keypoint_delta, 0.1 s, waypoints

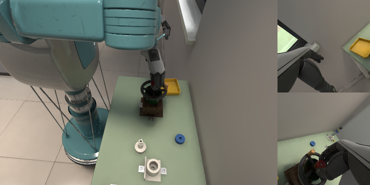R 71 431 442, 0 100 0, 26 0 -96, 19, tips 15 30 124, 24 64 125, 6 63 125. L 92 403 750, 0 100 0, -100 0 7, 96, tips 15 12 123, 21 -106 124, 4 -106 125. Base. Camera 1387, 2 74 67, 100 -2 0

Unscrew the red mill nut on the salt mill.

R501500499495501482503501518t502518494i499493498m500493497 L500500500 B500500500
